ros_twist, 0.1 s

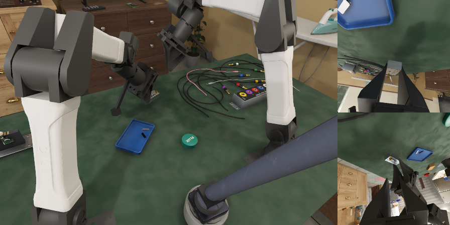R 433 -100 957, 0 62 -78, -99 13 11, 26. L 420 3 850, 24 -59 -77, 91 41 -4, 29. Camera -145 192 1307, 67 -35 -66, -42 -91 5

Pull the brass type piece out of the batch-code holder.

right_twist: {linear: {x: -0.017, y: 0.084, z: -0.013}, angular: {x: 0.18, y: -0.14, z: 0.47}}
right_gripper: {position: 0.026}
left_twist: {linear: {x: -0.006, y: 0.027, z: 0.099}, angular: {x: -0.34, y: -0.07, z: -0.57}}
left_gripper: {position: 0.019}
